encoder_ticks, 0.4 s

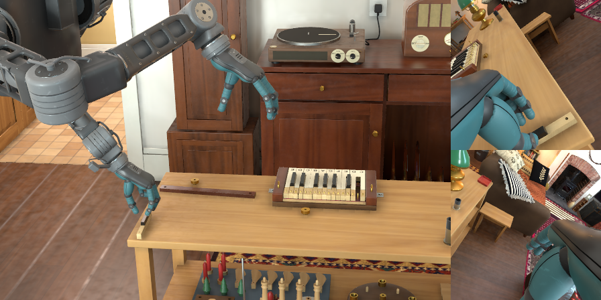R joints 82 31 -75 101 -129 87 -113, 587 -60 465, 0 0 -100, 100 0 0, 96, tips 15 -12 123, 21 106 124, 4 106 125, -13 107 122. L joints -49 13 -26 120 -46 -47 63, 195 147 59, 1 -1 -100, -97 -23 0, 19, tips 15 -30 124, 24 -64 125, 6 -64 126, -10 -40 66. Torso joints 514. Base. Camera 1091 -1507 1019, -33 86 -39, 94 34 -4
2978,2396,1190,3202,576,3041,759,96,15,-12,123,21,106,124,4,106,125,-13,107,122,1487,2200,1753,3413,1521,1512,2761,19,15,-30,124,24,-64,125,6,-64,126,-10,-40,66,514,0,0,2048

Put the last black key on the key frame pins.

2978,2396,1190,3202,576,3041,759,96,15,-12,123,21,106,124,4,106,125,-13,107,122,1498,2192,1755,3386,1515,1521,2768,19,15,-31,125,24,-64,125,6,-64,126,-10,-41,66,514,0,0,2048
